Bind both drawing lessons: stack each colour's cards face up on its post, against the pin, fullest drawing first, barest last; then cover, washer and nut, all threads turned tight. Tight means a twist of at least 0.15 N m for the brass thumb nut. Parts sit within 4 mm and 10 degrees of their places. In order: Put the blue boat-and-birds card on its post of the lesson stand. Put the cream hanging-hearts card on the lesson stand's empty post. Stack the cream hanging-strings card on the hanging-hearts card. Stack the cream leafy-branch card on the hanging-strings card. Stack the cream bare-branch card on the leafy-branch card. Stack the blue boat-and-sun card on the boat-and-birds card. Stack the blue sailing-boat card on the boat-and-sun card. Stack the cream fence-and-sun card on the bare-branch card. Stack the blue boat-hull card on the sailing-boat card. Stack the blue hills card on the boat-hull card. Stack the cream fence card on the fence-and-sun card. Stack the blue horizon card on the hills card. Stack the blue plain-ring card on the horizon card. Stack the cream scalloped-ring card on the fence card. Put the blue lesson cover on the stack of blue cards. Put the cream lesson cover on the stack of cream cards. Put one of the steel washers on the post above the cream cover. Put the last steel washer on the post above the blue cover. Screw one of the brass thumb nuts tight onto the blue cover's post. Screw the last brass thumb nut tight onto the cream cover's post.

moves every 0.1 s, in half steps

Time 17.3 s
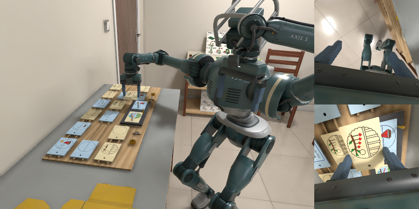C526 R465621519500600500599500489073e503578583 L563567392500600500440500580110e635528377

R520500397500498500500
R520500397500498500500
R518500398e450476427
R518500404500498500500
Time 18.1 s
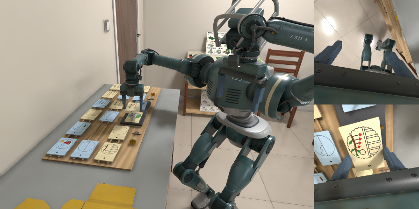C526 R471622483500600501600500491073e485571556 L563567392500600500440500580110e635528378

hold
R500500500
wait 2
R499500503
R500504504
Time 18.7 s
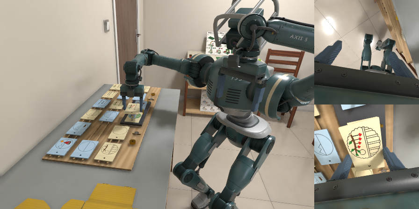C526 R471623483500600500600500491073e485571556 L563567392500600500440500580110e635528378

R500508504
R501512502
R500524500
R500536500
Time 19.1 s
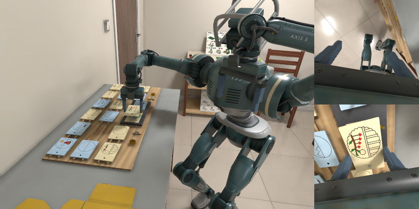C526 R471627483500600500600500491073e485573557 L563567392500600500440500580110e635528378

R500540500
R500540500
R500530500500504500500
R502518499500508500500
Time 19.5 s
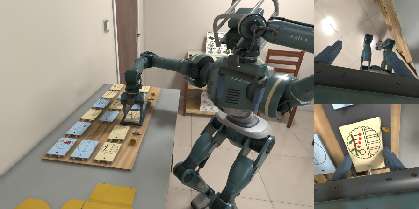C526 R472634483500600500599500489073e485575557 L563567392500600500440500580110e635528377

hold
R502504499500504500500
hold
hold
